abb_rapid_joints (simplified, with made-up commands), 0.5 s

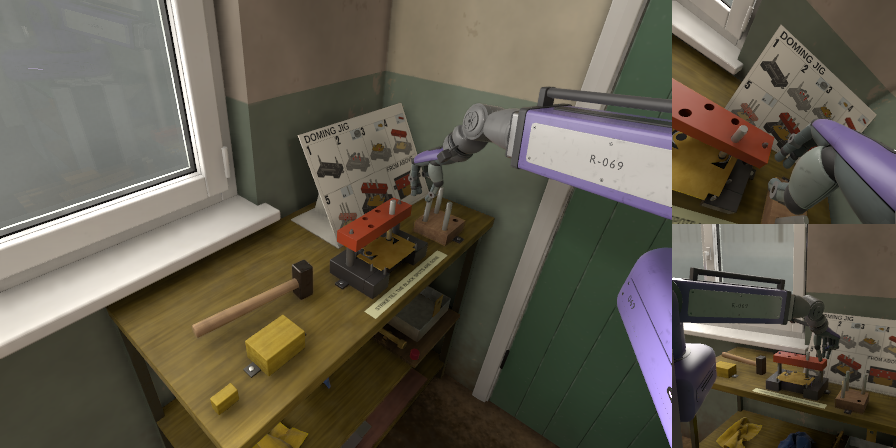R joints 51 81 5 12 -45 -21, 449 -429 925, 0 -1 -100, 81 -59 1, 22, tips 15 29 122, 24 66 123, 6 66 123, -8 31 78, -18 32 70. Torso joints 703. Base. Camera 398 419 1367, 25 -80 -55, -95 -31 3
MoveAbsJ [51.1,80.8,4.5,12.1,-44.9,-21.0], v10, fine, tool0;
g_MoveTo 22.5;
Set_thumb [14.9,28.7,121.8];
Set_index [23.7,66.3,122.8];
Set_middle [6.4,66.1,122.9];
Set_ring [-8.4,31.2,78.4];
Set_little [-18.0,32.0,70.1];
Set_torso [702.5];
Set_base [0.0,0.0,0.0];

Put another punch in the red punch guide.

MoveAbsJ [59.4,80.4,75.4,21.4,-50.2,-38.5], v600, fine, tool0;
Set_thumb [15.1,28.3,121.8];
Set_index [23.9,66.3,123.1];
Set_middle [6.3,66.3,123.0];
Set_ring [-8.4,31.1,78.1];
Set_little [-17.9,32.1,70.9];
